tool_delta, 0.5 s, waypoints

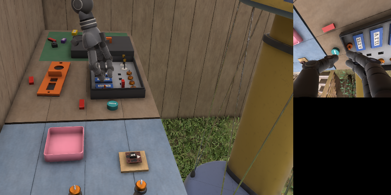R -126 503 975, 31 92 -23, 25 16 96, 21, tips 0 -22 177, 15 21 178, -15 21 179. Base. Camera 1412, 4 52 85, 100 -7 0

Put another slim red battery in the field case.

R526468498508525555500t500500500i500500500m500500500 B500500500
